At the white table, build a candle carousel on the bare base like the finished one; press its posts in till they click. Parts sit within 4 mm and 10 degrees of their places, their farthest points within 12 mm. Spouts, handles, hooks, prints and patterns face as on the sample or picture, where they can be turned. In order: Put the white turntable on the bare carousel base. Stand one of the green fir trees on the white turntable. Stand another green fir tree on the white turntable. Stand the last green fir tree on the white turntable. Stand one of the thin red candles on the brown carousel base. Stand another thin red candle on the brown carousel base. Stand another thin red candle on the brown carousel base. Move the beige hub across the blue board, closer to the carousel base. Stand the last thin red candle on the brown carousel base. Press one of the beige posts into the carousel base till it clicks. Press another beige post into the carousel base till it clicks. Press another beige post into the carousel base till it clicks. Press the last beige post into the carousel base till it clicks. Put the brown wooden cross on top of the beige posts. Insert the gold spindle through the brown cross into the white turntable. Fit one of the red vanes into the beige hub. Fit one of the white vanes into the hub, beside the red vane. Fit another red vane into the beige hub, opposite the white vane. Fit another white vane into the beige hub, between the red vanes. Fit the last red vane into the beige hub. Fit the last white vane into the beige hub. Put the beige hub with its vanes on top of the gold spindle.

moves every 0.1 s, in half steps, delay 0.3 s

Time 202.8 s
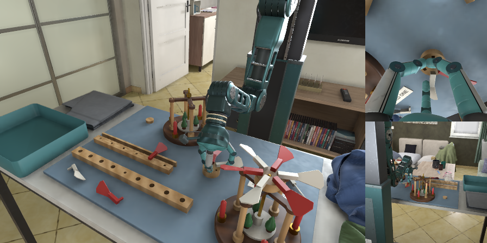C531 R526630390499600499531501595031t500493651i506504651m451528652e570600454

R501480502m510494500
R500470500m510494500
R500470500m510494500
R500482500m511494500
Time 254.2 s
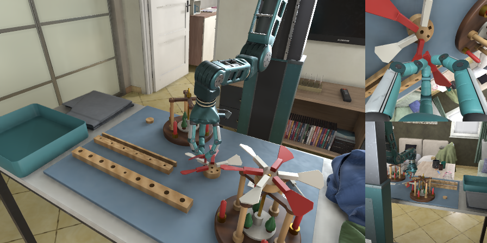C531 R520617391499590457511457410004t500495650i517510652m495503651e566558450

R523510487518434512500
R522512488520436513500
R522512488523436515500
R522512488525436514500
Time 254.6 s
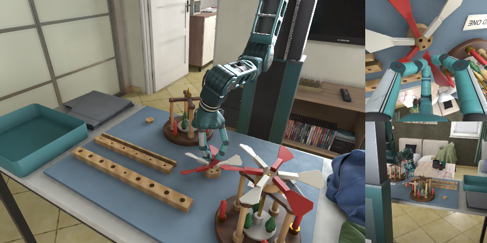C531 R526619389510595469556469423004t500495650i517510652m495503651e567558448

R520512488525438514500
R518510489525442514500
R514508492522452511500
R511504493517464508500
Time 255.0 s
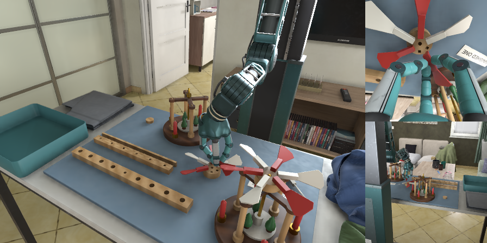C531 R530622387509599492588488454004t500495650i517510652m495503651e570557443

R509504495512476505500
R506502498507484504500
R502502499505492503500
hold
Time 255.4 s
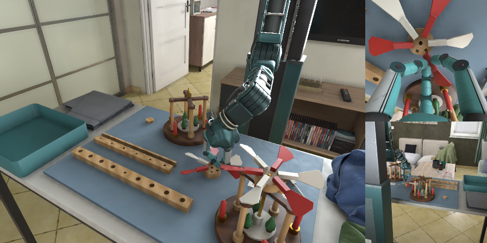C531 R533623386503600507598498480004t500495650i517510652m495503651e571556440

hold
hold
R502502501495498505500
R502506501492498510500
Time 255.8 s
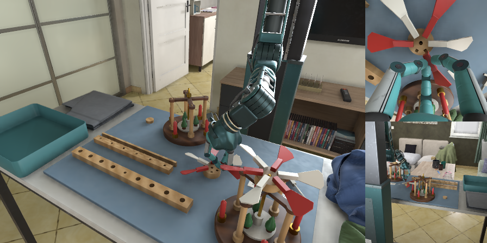C531 R533623386502600509599500484004t500495650i517510652m495503651e572556439

R503508503491498513500
R501506502491498513500
R501508502494498510500
R500508500
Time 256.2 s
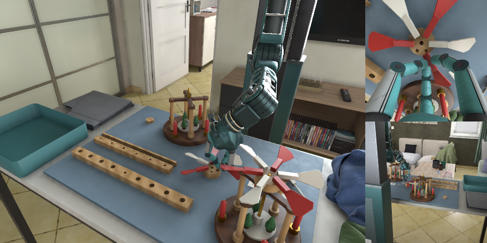C531 R533624386495600505599505485004t500495650i517510652m495503651e574557442

R500508500
R500508500
hold
hold
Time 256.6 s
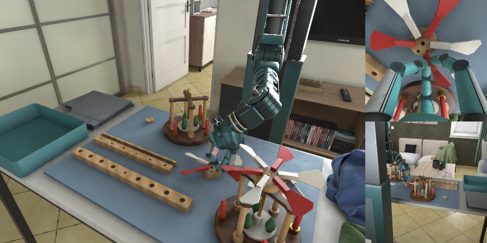C531 R533626386491600502599509486004t500495650i517510652m495503651e575558444

hold
R499506502496500495500
R497508503493500489500
R495508505493498489500
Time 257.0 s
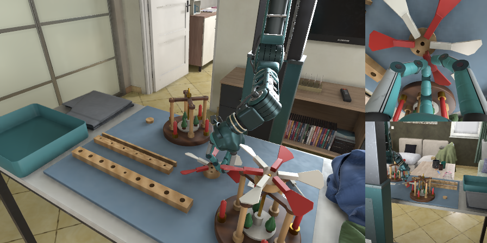C531 R533626386491600502599509486004t500495650i517510652m495503651e575558444

R497508503494498491500
hold
R498506501
hold
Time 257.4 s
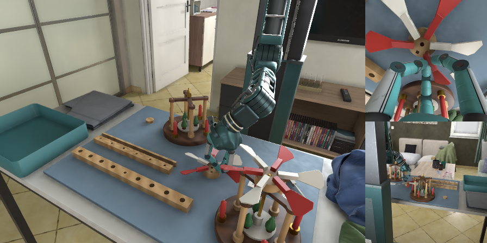C531 R533627386498600498599502486004t500495650i517510652m495503651e574559446

Ri461477467
Ri476486484
Ri509505499
Ri508505498
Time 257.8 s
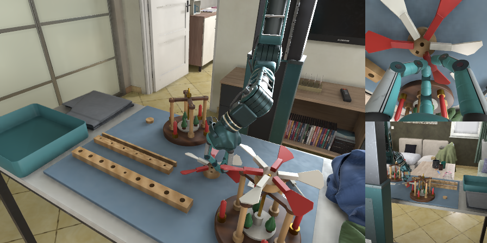C531 R533627386498600497599501486004t500495650i517510652m495503651e574559446

Ri509505498
Ri511506499
Ri505503501
Ri501501502
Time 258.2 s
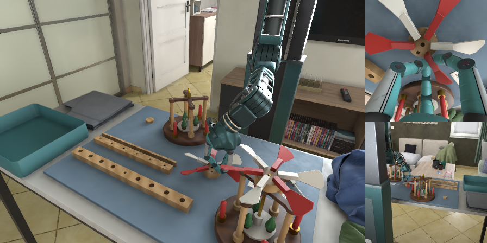C531 R533628386498600497599501486009t500495650i524514651m495503651e574559447

Ri498499502
hold
hold
hold
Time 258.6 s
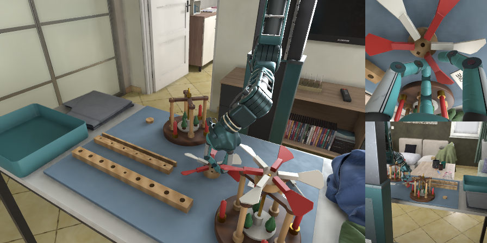C531 R533628387498600497599501486013t500495650i529517652m495503651e574559447

R500490500t500499502i496498500m501499501
R500480500t500498502m500500501
R500478500i496498500m500500501
R500482500t500501500i496498500
R500490508501502498500i496498500
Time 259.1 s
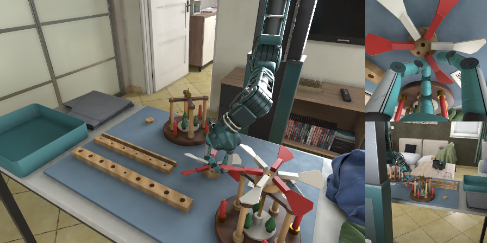C531 R533626386498600497599501486013t500493651i526515652m494504652e574559447

R500498516503502497500i496498500
R502500522503502497500i496497500
R501500520504502499500i496497500
R501500512502502499500i496497500
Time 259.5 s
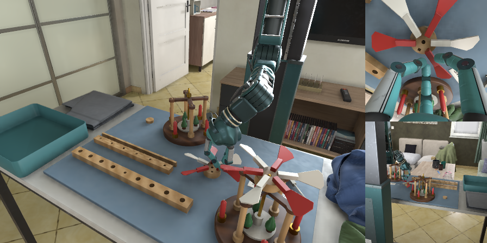C531 R533623388499600498599501486011t500492653i522512652m493504653e574559448

R501500504t500499500i496497500m501500500
Ri496497500
Ri495497500m501499499
Ri495497500
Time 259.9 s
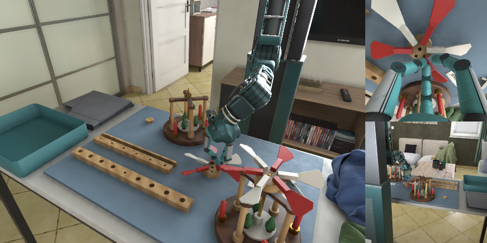C531 R533623391500600500599500484007t500492653i517510653m493504653e575560450

R500502500500494500500i495497500
R498506501500490500500i495497500
R498514501i495497500
R500520500t500501500i495497500
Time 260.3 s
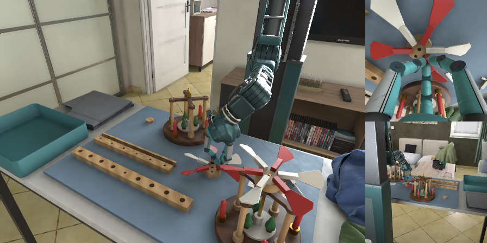C531 R533623391500600500599500485004t500491653i512507653m493504653e575560450

R501526502502500499500t500506497i492496495m508496496
R502532506t500518489i478487482m523487483
R502534508t500524484i471483473m530482474
R502538508t500525484i471483475m530482475
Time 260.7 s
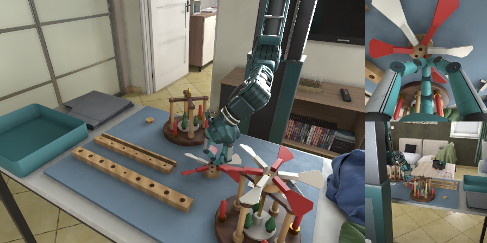C531 R533624390499600498599500489000t500492652i508504654m493504653e575559449

R502538508t500525484i471483475m530483475
Rt500525483i470483474m530483474
Rt500526482i469482472m531482473
hold
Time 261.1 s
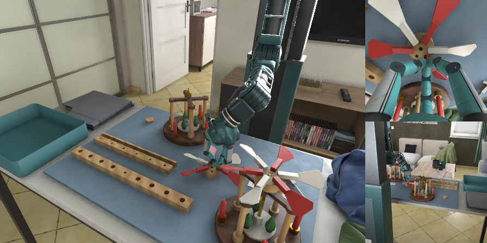C531 R532626390499600499599501489000t500493652i506503651m495503650e574559449

Rt500527481i468482470m532481471
R504524505501500498500t500528480i467481469m533481470
R501514504i467481468m534481469
R500504500502500499500t500529479i466480467m534480468
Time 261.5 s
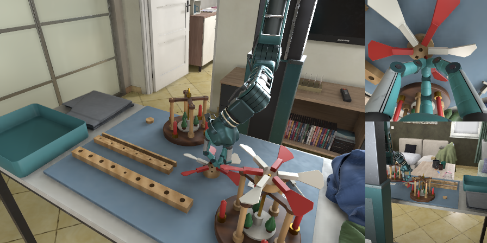C531 R532626390499600499599501489000t500493651i506503651m495503650e574559449

R500496500500500500500t500530478i465480466m535480467
R500494500t500530477i465480464m535480465
R500496500t500528480i467481468m534480468
Rt500528479i466481467m535480466
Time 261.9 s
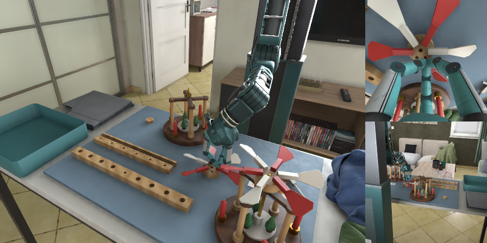C531 R532626390499600499599500489000t500494651i506503651m495503651e575560450

Rt500530478i465480465m536479464
hold
hold
R501504504502500499500
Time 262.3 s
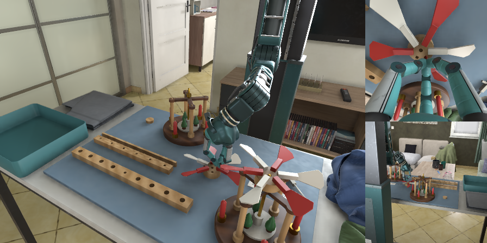C531 R532625390500600498599500489000t500494651i505503651m495503651e575560450

R504510507504500499500t500527480i468481468m533481468
R502514506t500521485i474485476m527484476
R501520504t500515490i480489484m521488484
R501526504t500517489i479488483m522487484
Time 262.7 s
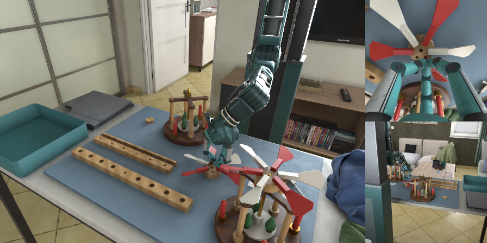C531 R532626391500600499599500489000t500494651i505503651m495503651e575560450

R502530506t500527480i467481468m533481469
R502532506t500529478i465480465m534480467
hold
hold
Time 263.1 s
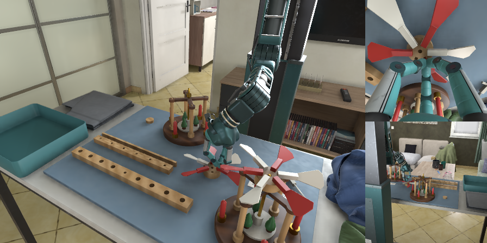C531 R533626391499600499599501489000t500493651i506503651m495503650e574559449

Rt500496502i501501502m497502503
Ri498499502m500500503
R503528503i500500501
R501530504i500500499m499501503
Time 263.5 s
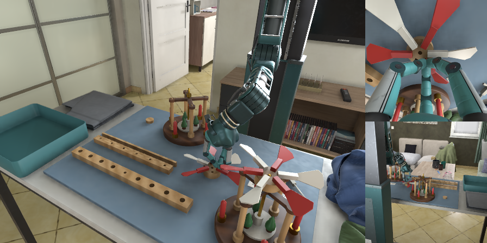C531 R532627391499600499599501489000t500494651i506503651m496503649e574559449

R502528506m499501504
hold
Rm498501504
Rt500507497i491495495m501500500
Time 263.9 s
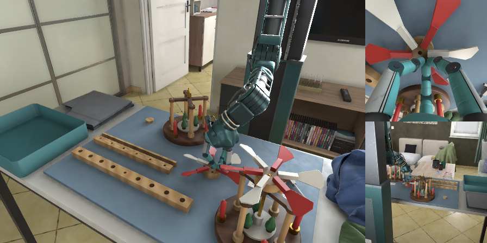C531 R533628390499600499599501489000t500489653i509505654m498501648e574559449

hold
R502516508t500505497i494496496m498501501
R502504506t500500499i500500499m493504504
R502492506t500496500i504502500m490506504
R505478503m490506504
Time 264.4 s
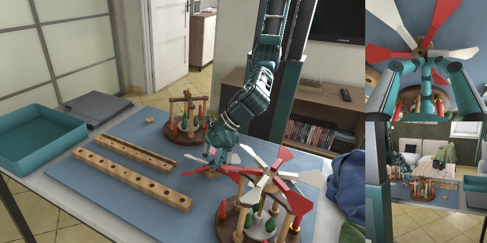C531 R533628391499600499599501489000t500489653i509505653m498501648e574559449

R518468497
R537466492498496501500
R568476483496492501500
R596486474496488499500
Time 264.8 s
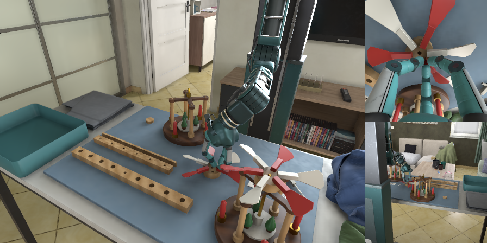C531 R533625391500600500599500489011t500486652i512507653m489506652e575560450

R618496468498482499500
R625500466498480499500
R626504459499482498500
R624506452501482498500
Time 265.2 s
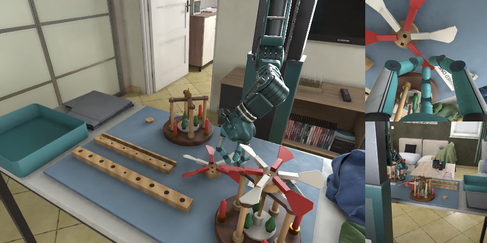C531 R549620387500600498600500496013t500485653i513507653m487507652e580561452

R618510447503482497500
R609514450504484499500
R586516458502486499500
R559516472502488499500
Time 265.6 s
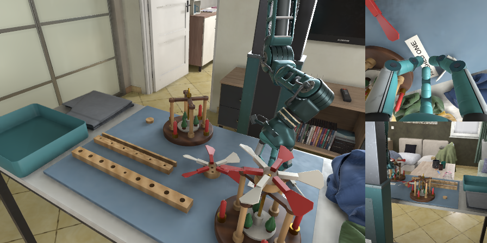C531 R576621378500600498600500510013t500485652i513507653m487507652e587559445

R529510486
hold
hold
hold
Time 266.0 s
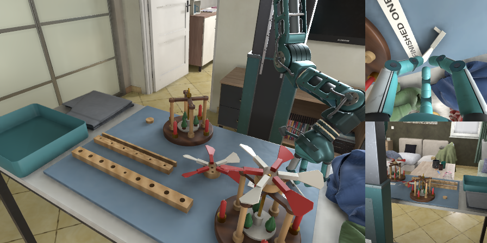C531 R592625371500600500598500519013t500485652i513507653m487507652e592555436

hold
hold
R500508500t500505500i495497500m504498500
R500514500
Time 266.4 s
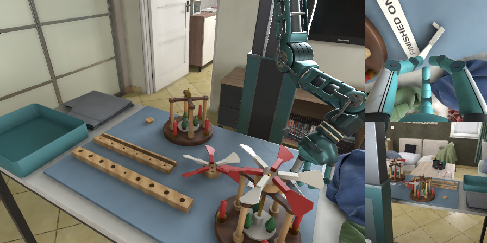C531 R592625371500600500598500519013t500485652i513507653m487507652e592555436

R499518498t500505500i495497500m504498500
R499518498t500505500i495497499m504498500
R495518495t500505500i495497500m504498500
R490518494t500505500m504498500
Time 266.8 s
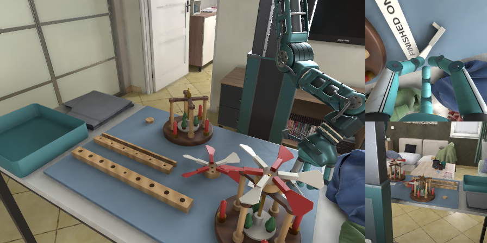C531 R592627371500600500598500519005t500489653i509505653m490506652e592555436

R486518494t500503499i497498498m503499499
R486516494t500506497i493496496m506496497
R486514494
R488512493t500506497i492496496m506496497
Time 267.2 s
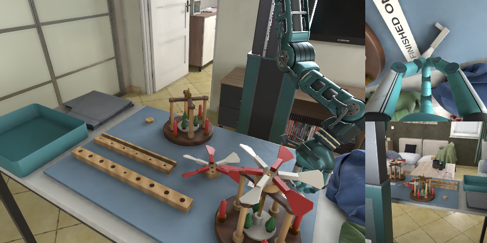C531 R591631370500600500598500519000t500492654i507504654m492505653e592554434

R491510496t500511495i486492492m513493493
Rt500523486i472484478m527485479
Rt500533475i462478462m537478463
Rt500534474i461478460m538478461
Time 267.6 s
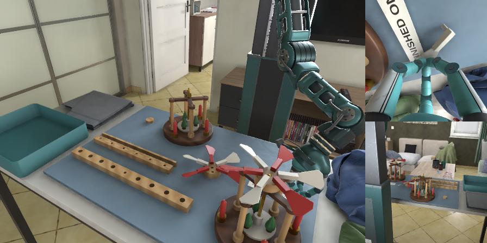C531 R589632368500600500598500519000t500493653i506504653m493504653e592553432

R499504504t500533475i462478461m537479462
R499488504501498502500t500524483i470483473m529484474
R502472506501498504500t500506494i490494491m510494491
R507466517499500511500t500493499i506503499m495503499
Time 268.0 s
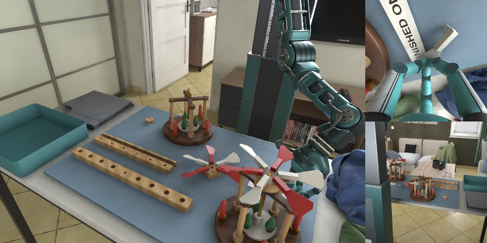C531 R588633368500600500598500519000t500494653i505503653m495503652e592553432

R513474532498502521500t500492500i507504500m493504500
R521490552497504534500t500493501
R527500559493504543500
R523510552492500539500m498501501
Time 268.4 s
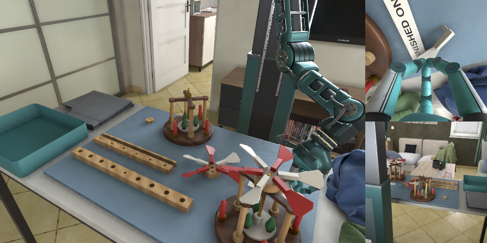C531 R589628370494600500598506519002t500491651i508504651m492504651e593555437

R516512535494498531500
R507508519498498517500
R502502506
hold
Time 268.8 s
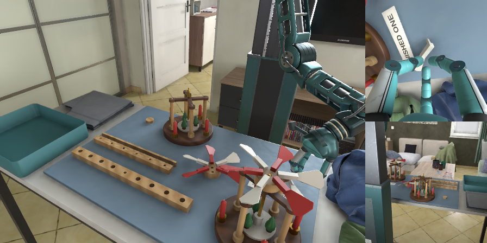C531 R593628381467594494593533517013t500485653i512507652m487507652e599556442

hold
Rt500490500i493496499m507496499
Rt500486500
hold
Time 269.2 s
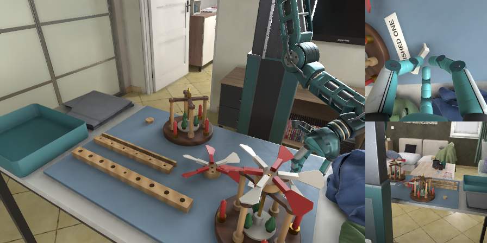C531 R593628383463593494591538518013t500485653i512507652m487508653e600556442

Rm503498499
hold
hold
hold
